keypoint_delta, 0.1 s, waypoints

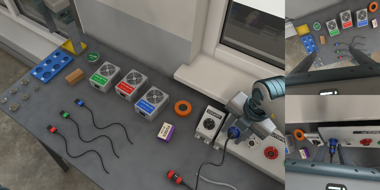R 230 776 391, -13 99 11, 68 17 -71, 42. L -275 575 634, 0 100 0, 70 0 -71, 128. Base. Camera 858, -5 81 58, 100 6 0

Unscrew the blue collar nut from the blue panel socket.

R509503490488488521476500515 L500500500499501500499500500 B500500500
